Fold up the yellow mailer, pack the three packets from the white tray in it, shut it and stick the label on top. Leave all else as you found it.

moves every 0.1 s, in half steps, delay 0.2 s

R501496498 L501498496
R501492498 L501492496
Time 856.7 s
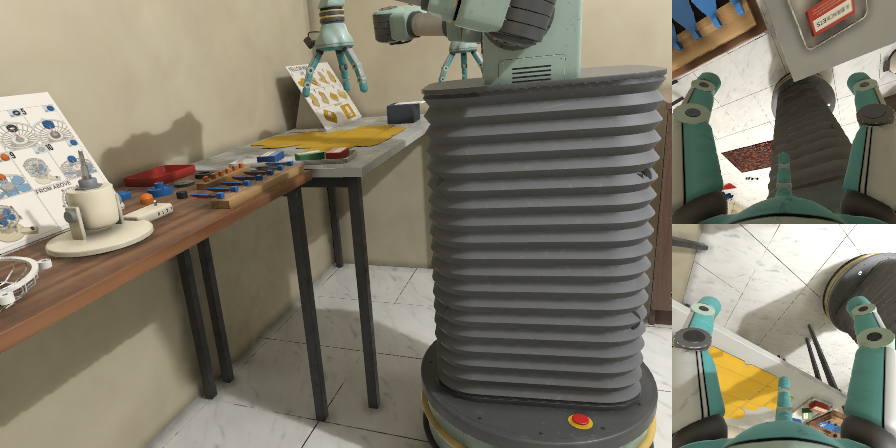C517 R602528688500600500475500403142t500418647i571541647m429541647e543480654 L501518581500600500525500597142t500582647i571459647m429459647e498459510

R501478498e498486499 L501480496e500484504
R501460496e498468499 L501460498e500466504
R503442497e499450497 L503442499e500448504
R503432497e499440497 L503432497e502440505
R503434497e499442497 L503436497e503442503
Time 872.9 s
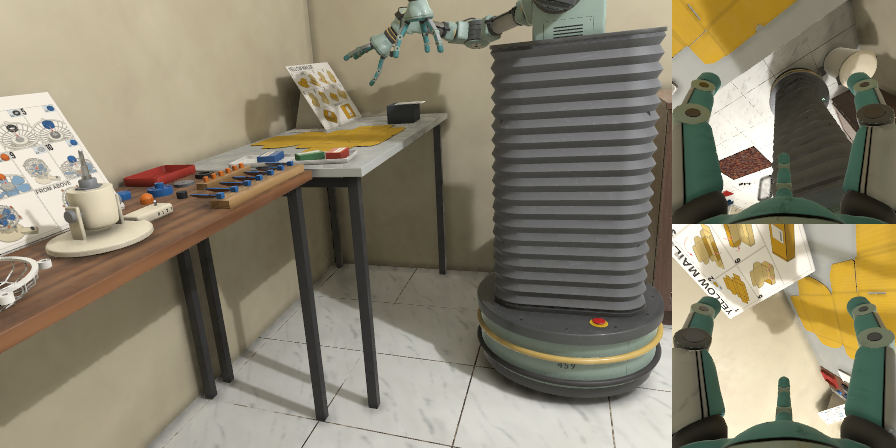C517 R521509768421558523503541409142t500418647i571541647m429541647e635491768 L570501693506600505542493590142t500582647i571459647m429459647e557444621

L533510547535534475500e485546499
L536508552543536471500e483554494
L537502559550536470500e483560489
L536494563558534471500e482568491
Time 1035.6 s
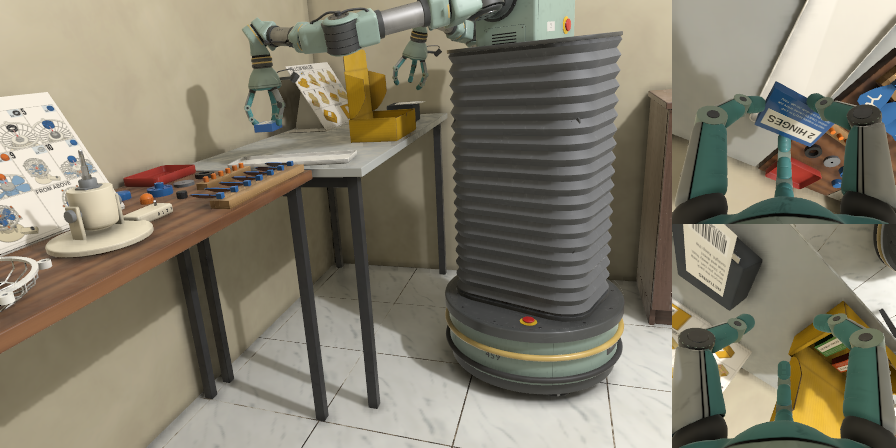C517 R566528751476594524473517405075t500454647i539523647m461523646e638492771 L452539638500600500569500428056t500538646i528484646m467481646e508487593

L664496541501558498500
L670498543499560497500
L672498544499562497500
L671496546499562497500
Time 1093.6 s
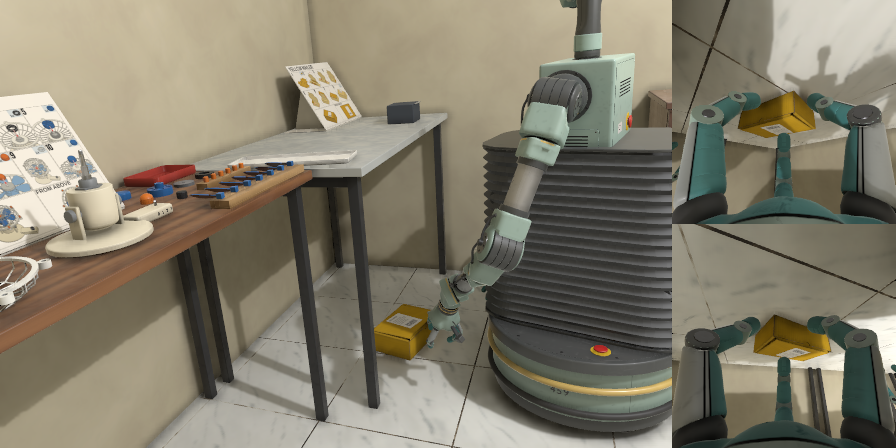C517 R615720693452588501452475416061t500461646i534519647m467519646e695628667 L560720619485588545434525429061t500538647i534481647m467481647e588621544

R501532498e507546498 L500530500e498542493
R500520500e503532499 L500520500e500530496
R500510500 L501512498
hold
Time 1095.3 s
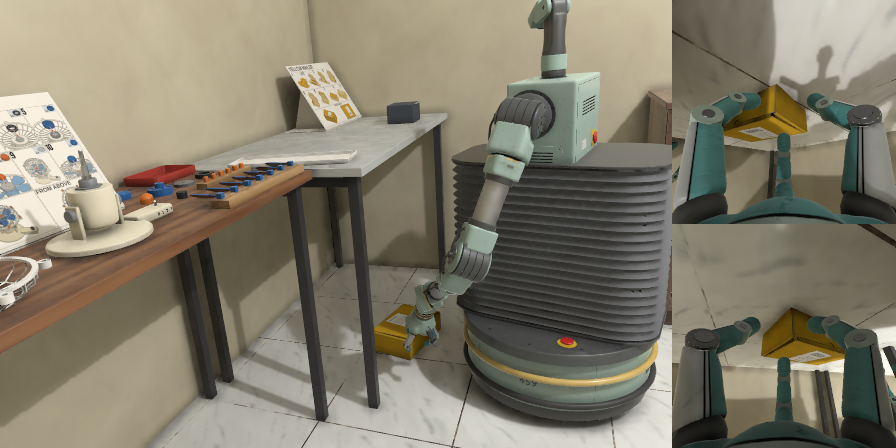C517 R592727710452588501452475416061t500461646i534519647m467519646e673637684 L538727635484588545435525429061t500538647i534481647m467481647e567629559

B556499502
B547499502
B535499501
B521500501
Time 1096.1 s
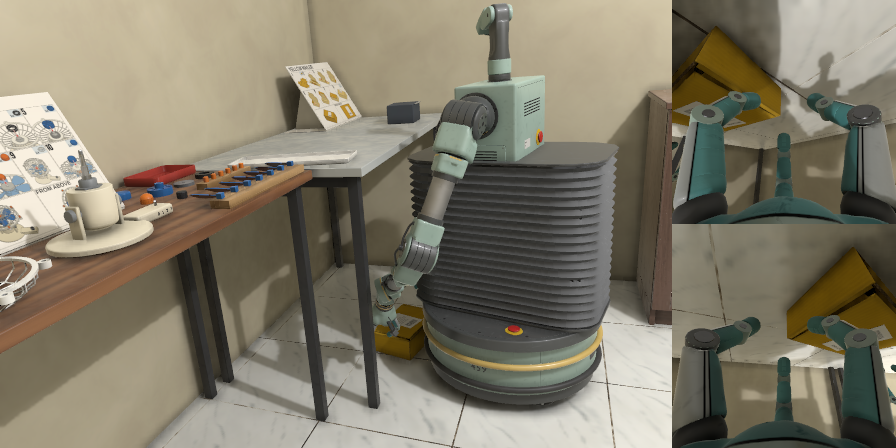C517 R569727727452588501453475415061t500461646i534519647m467519646e650637701 L515727651484588545435525428061t500538647i534481647m467481647e544629576

hold
hold
hold
R498522495498500495500 L505520504497500497500
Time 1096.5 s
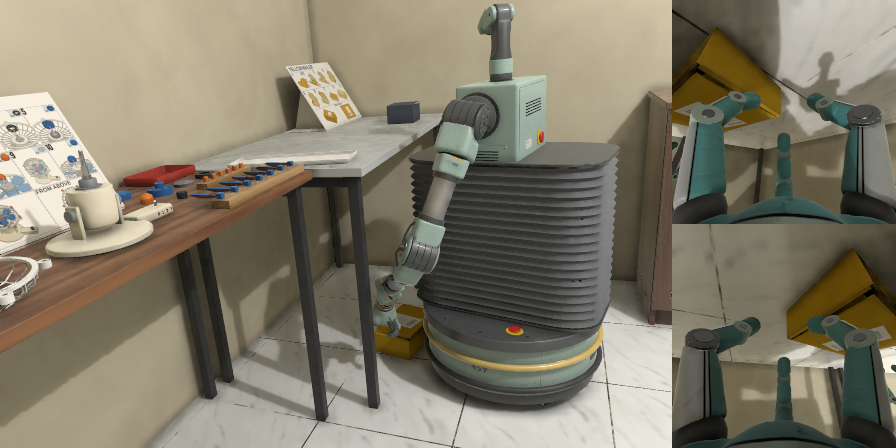C517 R569727727452588501453475416061t500461646i534519647m467519646e650637701 L515727651484588545435525428061t500538647i534481647m467481647e544629576

R497546490497502490500 L508546507491500495500
R493564485496502488500 L512564513490500492500
R494566483497500490500 L512566513491498495500
R492562482498500493500 L513562516495498496500
R490556481 L513556516
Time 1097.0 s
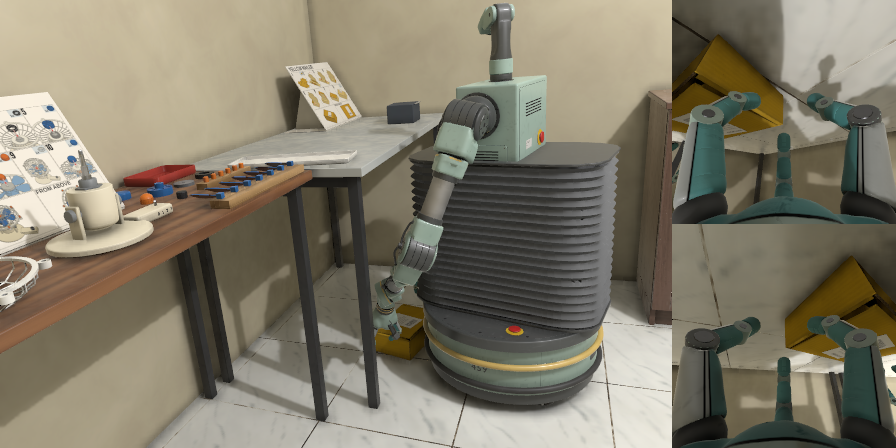C517 R568735725456590499451476416061t500461646i534519647m467519646e641637702 L517735653487590542436524427061t500538647i534481647m467481647e544630586

R487542482 L511542517498500499500
R487528482 L509526516
R489514483 L509512516
R489506483 L511504517
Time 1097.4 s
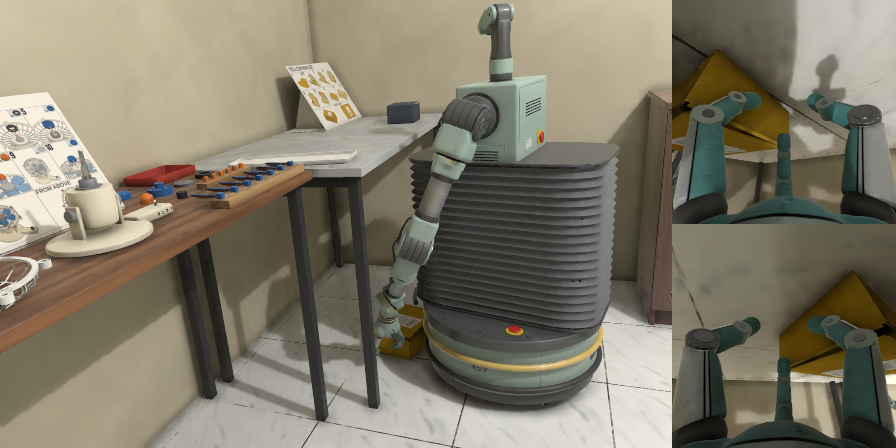C517 R566744722458591499451476416061t500461646i534519647m467519646e630635703 L519744655488591540437524426061t500538647i534481647m467481647e544631600

R490500486 L511500515
R490498488 L510498512
R490498486i500503500 L510498512
R489498485 L511498515i499497500
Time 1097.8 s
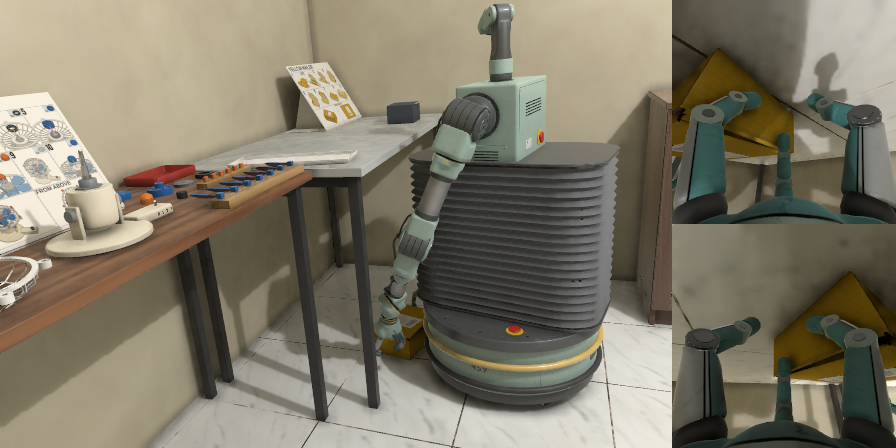C517 R565745720458591499451477416060t500461646i533516646m467519646e627635702 L520745658488591540437524426060t500538647i534483647m467481647e545631603

Li499495500
Ri500507501m500503501 Li500494500m500498500
Ri501508501m500504501
Rm500505501 Li501492501
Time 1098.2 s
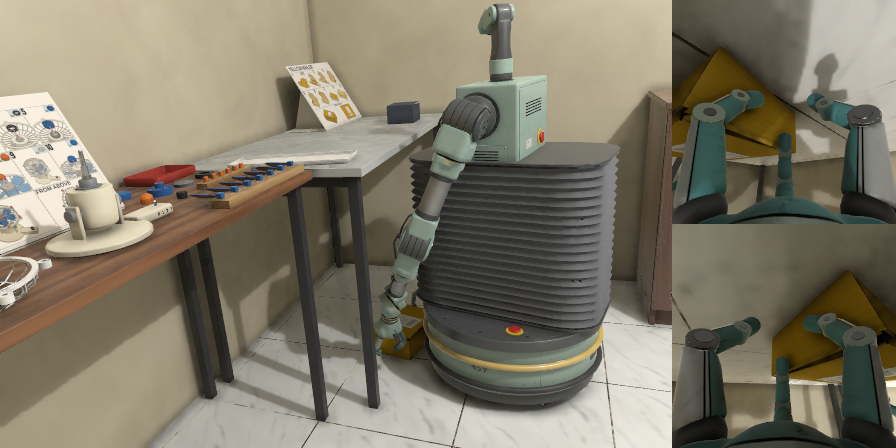C517 R565745719459591499451477416058t500461646i534513646m467516646e627635702 L521745658488591539436523427058t500538647i533486646m467483646e546631603

Ri501509501m500506501 Li501491501m500496501
Ri501510501m500507501 Li501490501
Ri501511501 Li501489501m500495501
Ri501512501m500508501 Li501489501
R490500488497500501500i501512500 L512498513503500499500i501488500m500495500
R490500488494500504500i501513500m499508500 L512498513506500496500i501487500m500495500
R490500488492498505500i501514500m500509500 L510500512508502495500i501487500
R490500486492498505500e477494504 L508500514508502495500i501486500m501494500e503498525
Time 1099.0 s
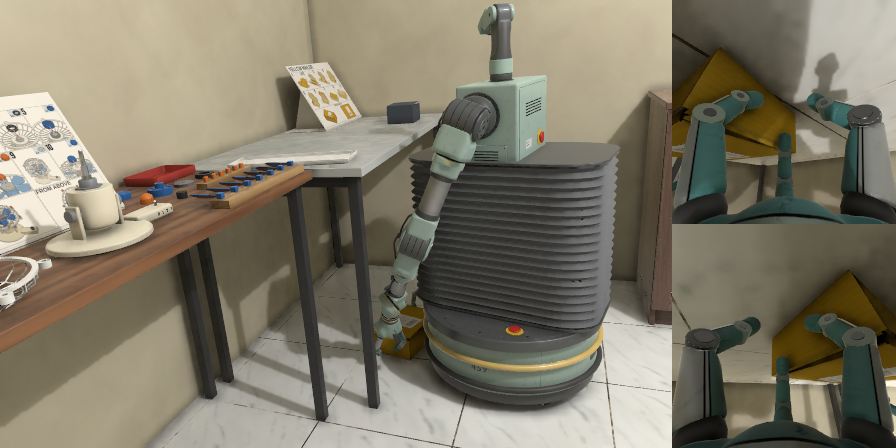C517 R565745719458591498452476416059t500461646i534515646m467517647e627635702 L521745658488591540436524427059t500538647i533485646m466482647e545631603

R490498488493498506500i501515500 L509498516508502495500i501485500e512500526
R488492487494500504500i500516501m499509501 L507490520508500495500m500494500e506494524
R488486487494500504500 L512486519i501486500e492492505
R488480487 L514480518506500496500e482492487
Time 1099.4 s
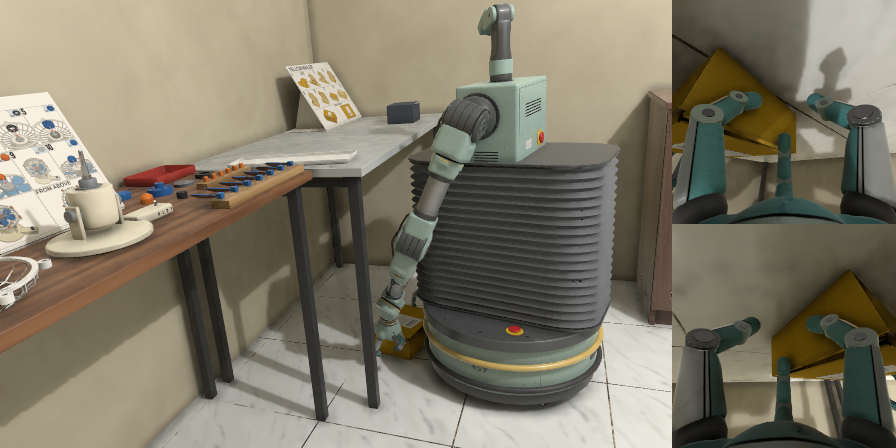C517 R565745719456589494454471416061t500461646i534518646m467519646e625634704 L520745657491590543435528429060t500538647i534483646m467481646e544631604

R489476485i500514500 L517478517i500485501e481494476
R489470485 L516472519e488498465
R489460485i499514499 L516462519i500485500m499493501e498502450
R488450487 L511450521
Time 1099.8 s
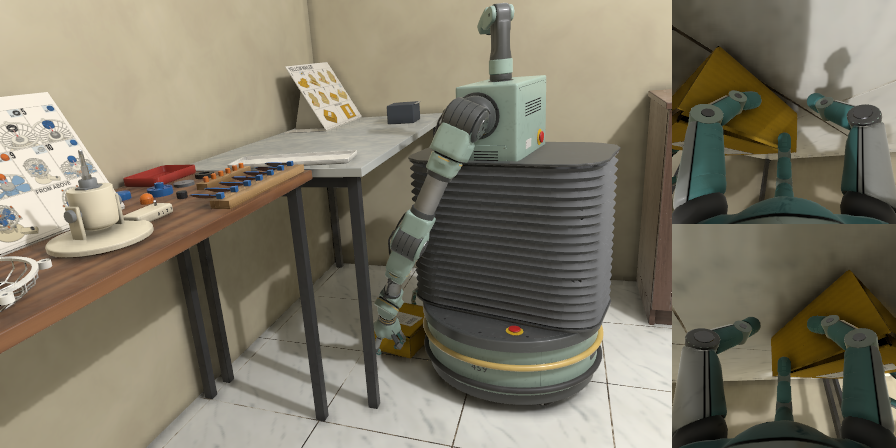C517 R565743719455589492455470416061t500461646i534519647m467519647e630635704 L520743657493589544435529430060t500538647i534482647m467482646e540629600

R486442486 L509440521i499485499
R486440486i499515500 L507438522m499491501
R489440485 L507436520
R489444485 L507442520m499491501
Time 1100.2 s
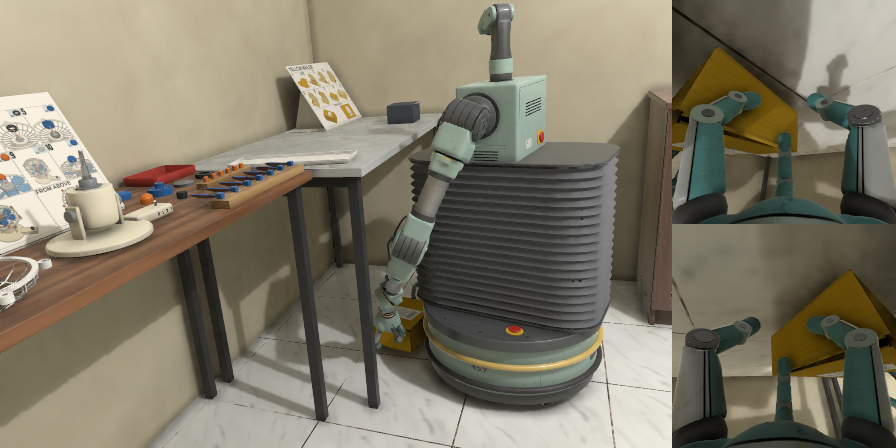C517 R565735720456589492455470416061t500461646i533518647m467519647e640636703 L521735657493589544435530430060t500538647i534481647m467482646e540629588

R489460485499504502500m498508500 L509458521i499485500
R488476487 Lm499491501
L512486519
hold
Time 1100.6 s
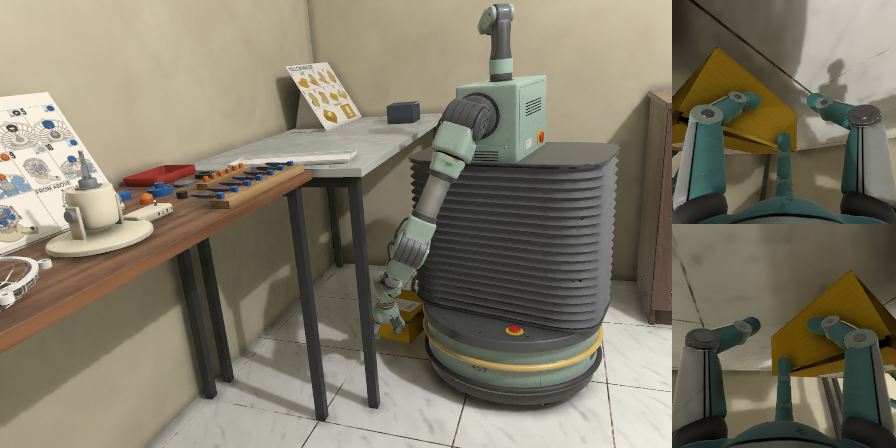C517 R565728720456589493455471416061t500461646i533519647m467519647e645637702 L520729658493589544435529430061t500538647i534481647m467481647e539628582

Ri499515499 Lm498491500
Li499486499
Rm499507500 L512494519
R487508484i500515500 L512506519i499486499
R487524484 L512524519m499491500
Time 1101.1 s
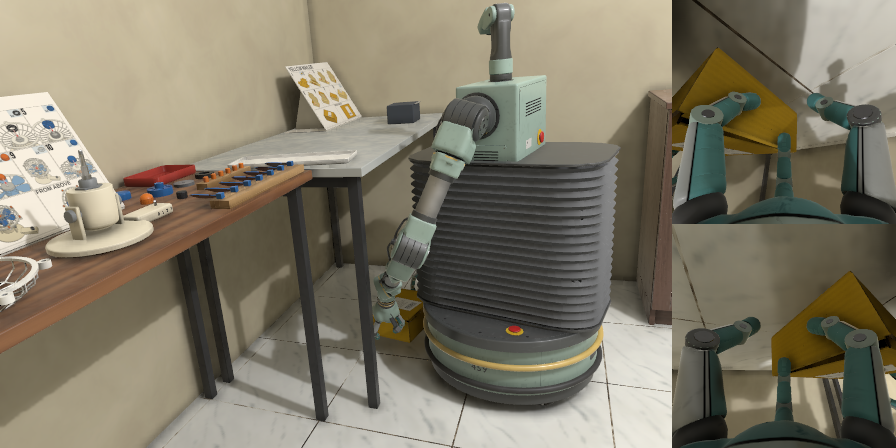C517 R565728720456589493455471416061t500461646i533519646m466520647e645637702 L520728658493589544435530430061t500538647i533481647m467481647e539628582

R487540482 L512540519
R487548484 L514546520
R487550484 L514548520
R487550484 L516548521i500486500
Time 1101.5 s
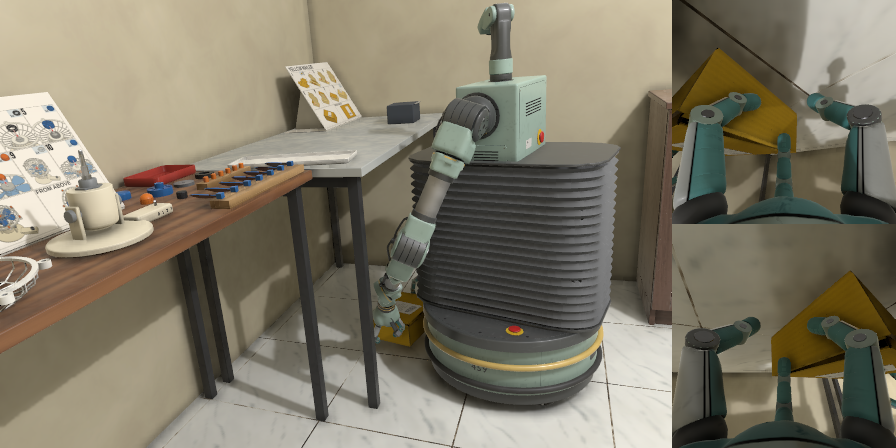C517 R565734720456589492455470416061t500461646i533519647m467520646e641636703 L520734657493589544435530430061t500538647i533481646m466481647e540629587

R487538484m499507501 L511536521
L509520523
L506504524
Rm499506501
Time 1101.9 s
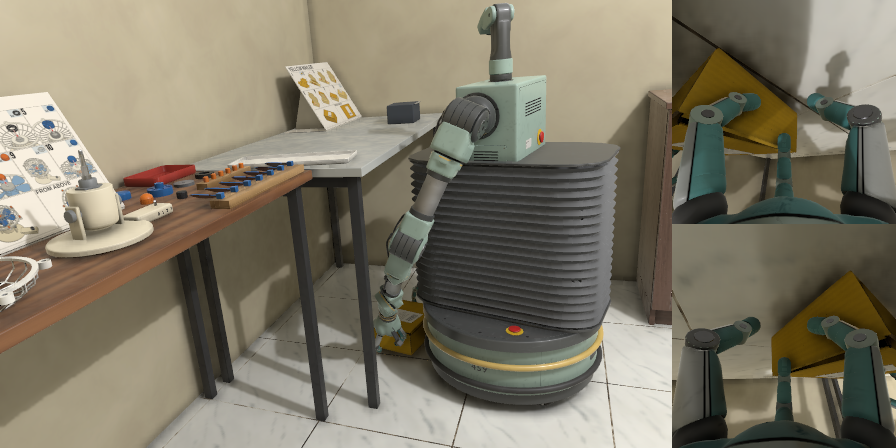C517 R565741720456589492455470416061t500461646i533519647m467520647e633635705 L521741657493589544435530430061t500538647i533481647m466481647e539629597

hold
hold
Ri500514500m499506500
Ri500513500 Li500487500m499493500 B499500500
B491500500
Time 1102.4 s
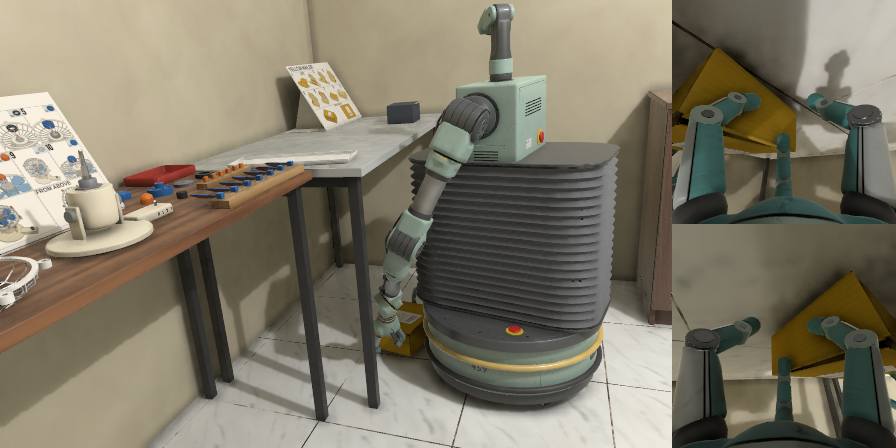C517 R565742720456589493454471416061t500461646i533520647m467520647e632635704 L520742657493589544435530430061t500538647i533480647m467480647e539628598

B479500500
B465500500
B453500500
B443500500
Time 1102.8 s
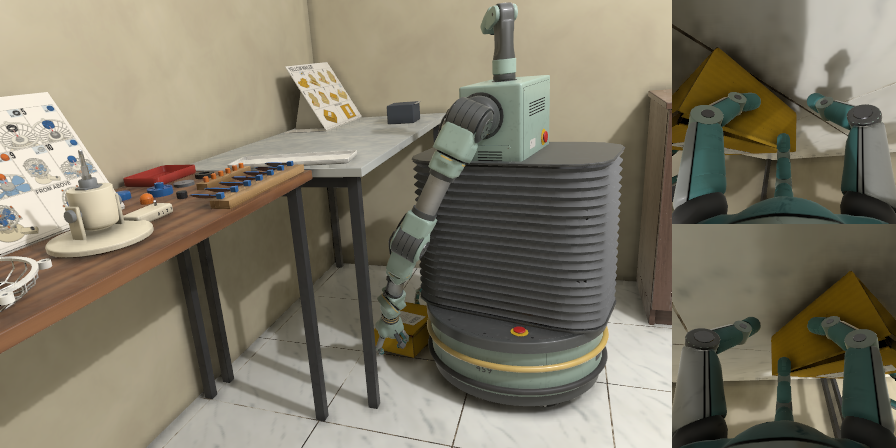C517 R571742715456589492454470416061t500461646i533520647m467519647e639635700 L526742653493589544435529430061t500538647i533480647m467480646e545628594

Lm499494501 B437500500
Ri500512499 B434500499
B434500499
B437500500
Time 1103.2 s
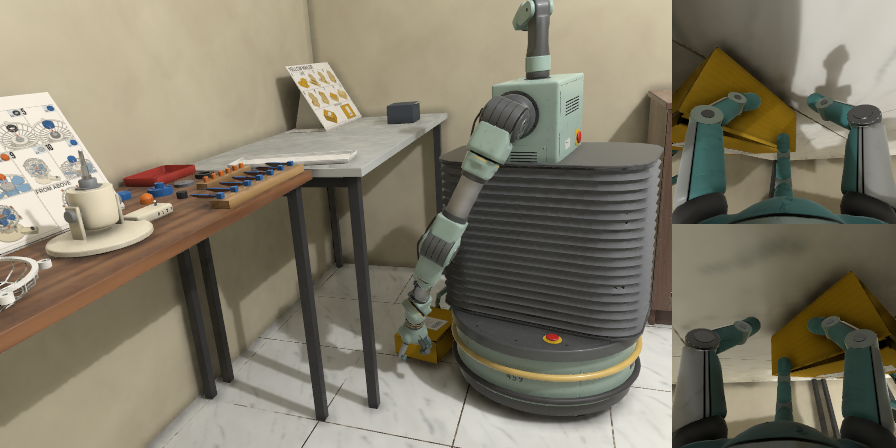C517 R592742701456589493454471416061t500461646i533520647m467519647e659635685 L546742639493589544435529430061t500538647i533480647m467480647e565628580

L514496520503496499500 B444500500
Lm498494500 B453500500
Ri501512500 Li500488500 B464500500
B477500500
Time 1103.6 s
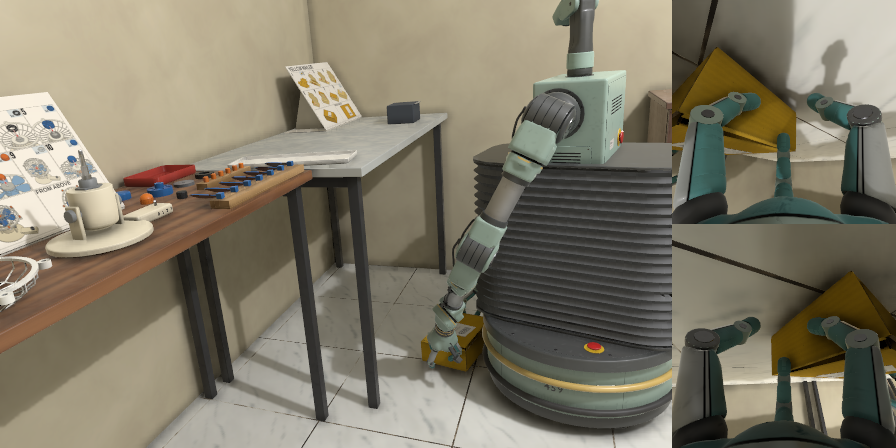C517 R611741687456589493454471416061t500461646i533519646m467519647e678635672 L566741625493589544435529430061t500538647i533480647m467480647e584629566

Lm498495500
hold
hold
Ri501512501
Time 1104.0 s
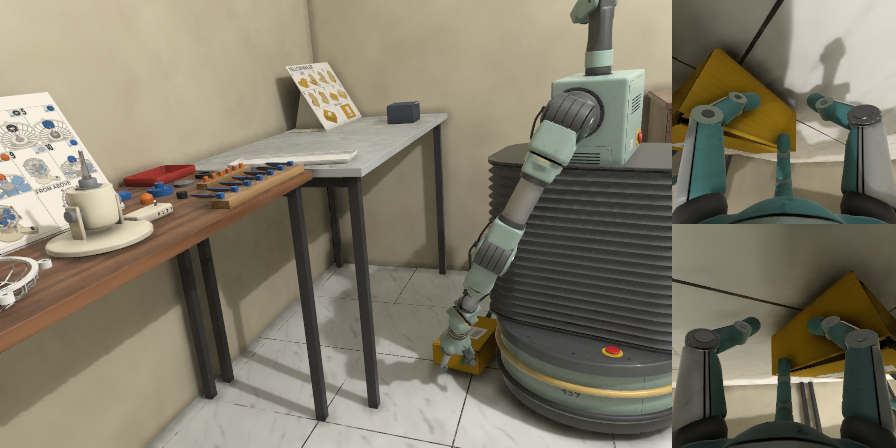C517 R615742684456589493454471416061t500461646i533519646m467519647e683635668 L570742621493589544435529430061t500538647i533481647m467480646e589629562

hold
Rm498506500
Lm498495501
hold
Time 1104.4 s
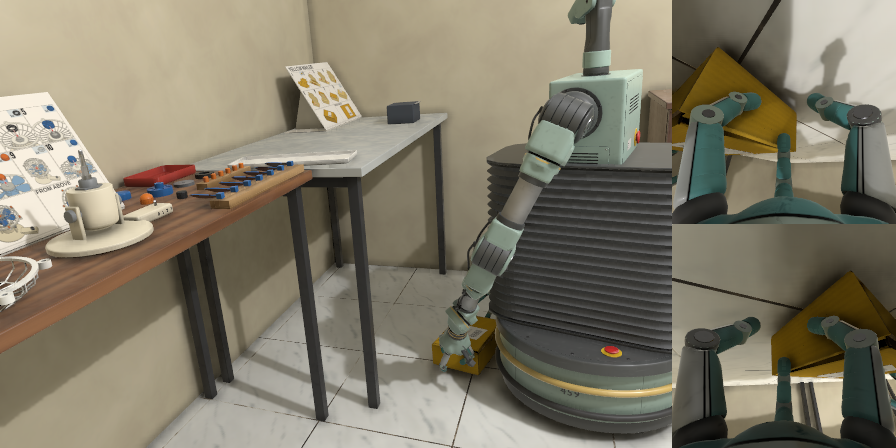C517 R615742684456589493454471416061t500461646i533519647m467519646e683635668 L570742622493589544435529430060t500538647i533481647m467481647e589629562

hold
R486488486 L514488520i501487500
R486480486 L514480520
R486470486 L514470520
R487466484i501513499 L510466519i501486500
R489472485 L509470521
